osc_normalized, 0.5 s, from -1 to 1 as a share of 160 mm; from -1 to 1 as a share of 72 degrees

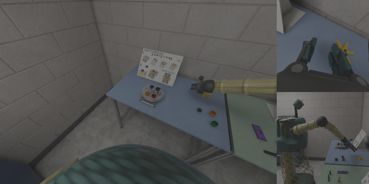R 874 -243 895, 72 3 -69, 3 -100 0, 48. Camera 126 26 1466, 66 24 -71, 34 -94 0

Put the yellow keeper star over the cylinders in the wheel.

[0.330, -0.636, -0.066, 0.002, -0.012, -0.183, 0.15]
